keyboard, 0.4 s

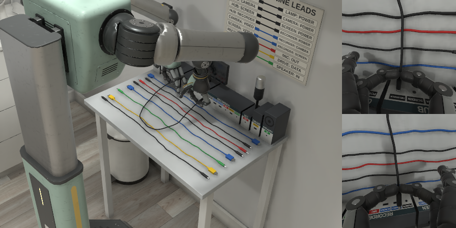R 134 1082 1489, 0 99 16, -66 -12 74, 0, tips 0 -10 130, 23 77 146, 0 7 131, -23 77 146. L 25 1125 1698, 4 99 -12, -64 12 76, 0, tips 0 11 130, 23 -78 145, 0 -6 132, -23 -86 142. Base. Camera 1156, 1 61 79, 100 -2 0

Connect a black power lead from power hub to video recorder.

L> d8 r1 w7
